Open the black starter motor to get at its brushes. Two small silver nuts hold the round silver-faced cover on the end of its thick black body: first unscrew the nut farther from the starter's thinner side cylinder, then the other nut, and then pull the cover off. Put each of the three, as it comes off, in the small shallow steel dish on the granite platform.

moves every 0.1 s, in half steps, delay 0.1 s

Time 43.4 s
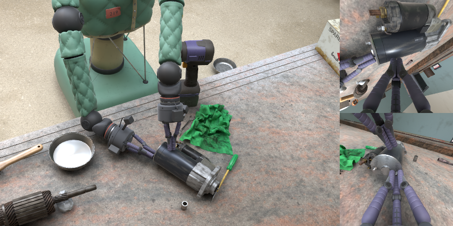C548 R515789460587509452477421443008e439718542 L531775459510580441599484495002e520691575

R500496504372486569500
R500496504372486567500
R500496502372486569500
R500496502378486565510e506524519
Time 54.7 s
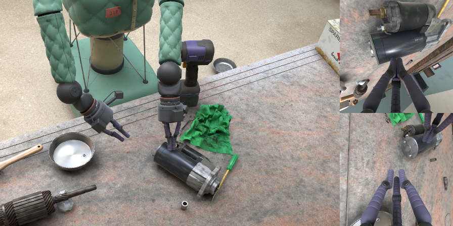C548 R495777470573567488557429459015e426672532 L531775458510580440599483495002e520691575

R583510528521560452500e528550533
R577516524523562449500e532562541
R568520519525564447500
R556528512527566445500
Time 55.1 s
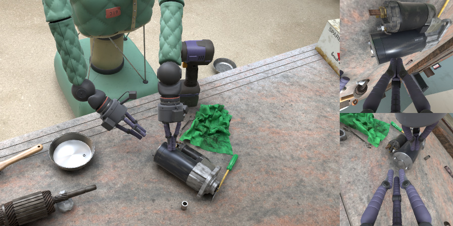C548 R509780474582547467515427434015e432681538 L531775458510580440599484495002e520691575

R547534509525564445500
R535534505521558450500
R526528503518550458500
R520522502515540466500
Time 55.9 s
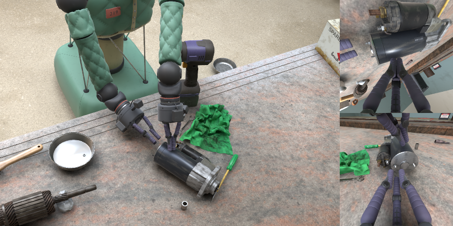C548 R518789476572523435452449429015e443699546 L531775458510580440599484495002e520691575

hold
hold
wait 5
R511498493493502495500
R523498486489502489500
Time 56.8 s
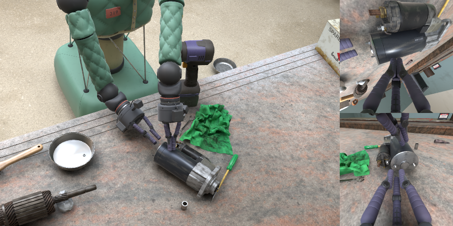C548 R519788475572520434451448430015e443700546 L531775458510580440599484495002e520691575

R530500481486502485500
R528498481487502487500
R521498486
R513498493496500496500
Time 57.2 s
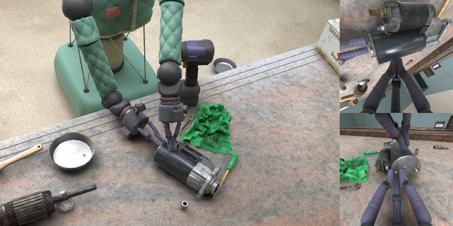C548 R523789472573511432447447434015e447709548 L531775458510580440599484495002e520691575

R508496495
hold
R504498498500500500500
hold
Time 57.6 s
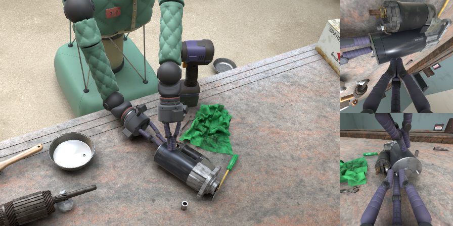C548 R524789471573510432446447435015e448710548 L531775458510580440599483495002e520691575

hold
R502498500
R502498500500500500485
hold
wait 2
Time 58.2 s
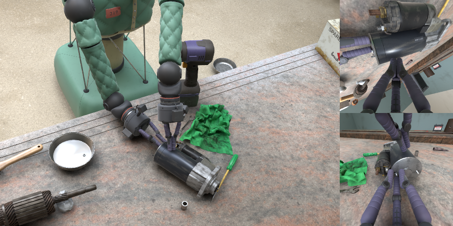C548 R524789471573509432446447435011e448710549 L531775458510580440599484495002e520691575

hold
hold
R502496500495498507500
R502496500465494534500
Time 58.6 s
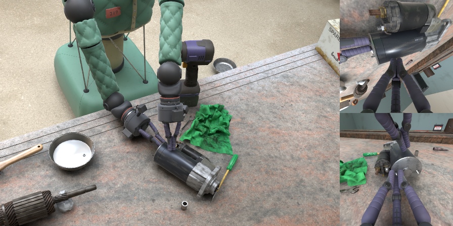C548 R524789471573509432446447435009e448710549 L531775458510580440599484495002e520691575

R502498502430490567500
R502498502403486590500
R502496502393486597500
R502498502393486599500
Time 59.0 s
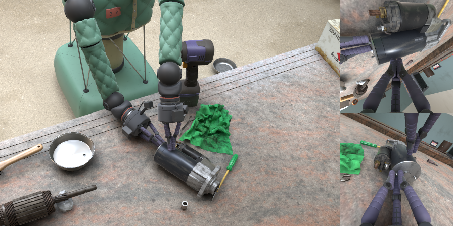C548 R524789471573510432478410463008e448711551 L531775458510580440599484495002e520691575

R502498502391486599500
R502498502394486601500
R502498502399486595500
R502498502430490567500
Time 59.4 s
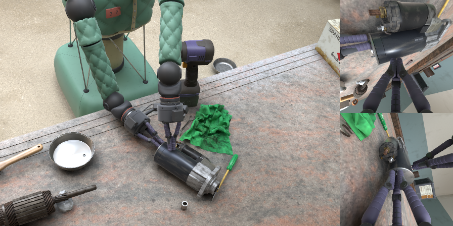C548 R524789471573509432536411527008e448713555 L531775458510580440599483495002e520691575

R502498502463494536500
hold
hold
hold
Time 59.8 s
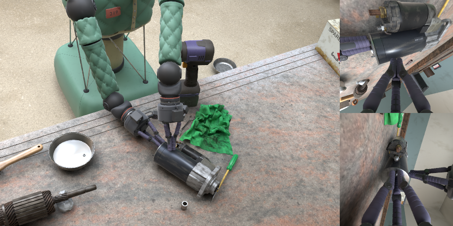C548 R524789471573509432553429547008e448714556 L531775458510580440599484495002e520691575

R502498502502500502510
R502498502502500502507
hold
hold
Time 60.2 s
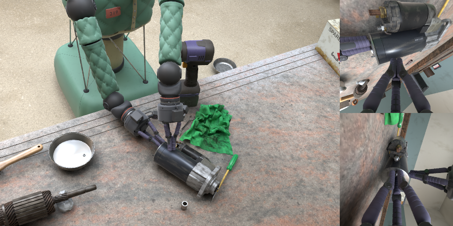C548 R524789471573510432553429547008e448714556 L531775458510580440599484495002e520691575

R500496500500500500500
hold
R500496498505500493500
R498496498537504466500
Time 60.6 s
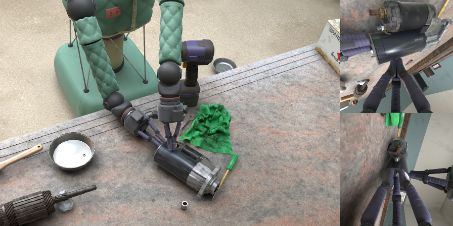C548 R524789472573510432552428546015e448714556 L531775458510580440599484495002e520691575

R496496500572508434500
R498498500596512412500
R498498502605514405500
R500498502607514403500
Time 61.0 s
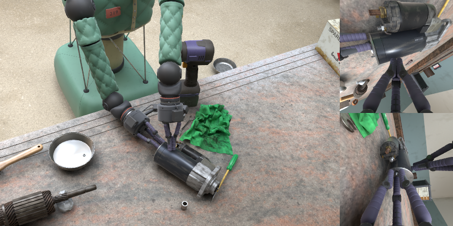C548 R523789471573510432505401491015e447712552 L531775458510580440599484495002e520691575

R500496502607514403500
R502498502607514403500
R504496500599514408485
R504496500570510435500
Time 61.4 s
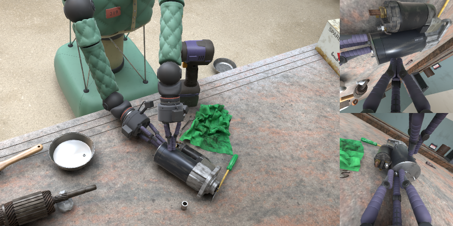C548 R524789471573510432456430443015e448710549 L531775458510580440599484495002e520691575

hold
R502498500511500491500
hold
hold
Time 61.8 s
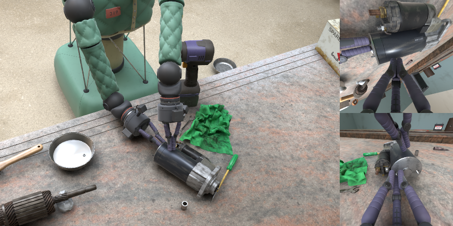C548 R524789471573510433446448434009e448709548 L531775458510580440599483495002e520691575

R502498500493500507500
R502498500463496534500
R500498500428490566500
R500498502403486590500
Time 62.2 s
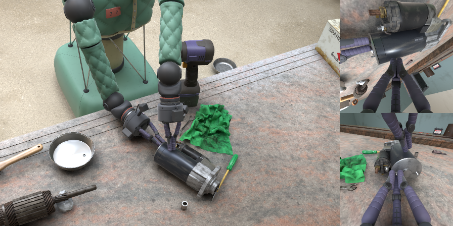C548 R524789471573510432458428445008e448710549 L531775458510580440599484495002e520691575

R500498502395486597500
R502498502393486599500
R502498502393486599500
R502498502393486599500
